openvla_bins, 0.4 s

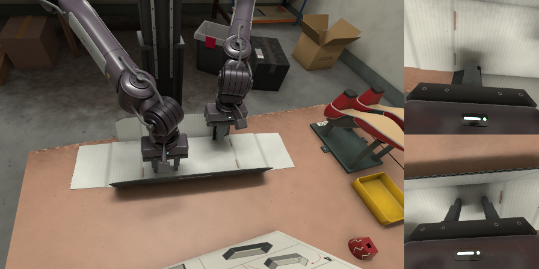R -103 92 617, -11 63 77, -98 7 -19, 45. L 56 6 683, -10 65 75, -98 7 -19, 0. Base. Camera 559, 11 -63 -77

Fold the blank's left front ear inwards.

128 128 128 128 128 128 105 120 123 136 128 128 128 0 128 128 128
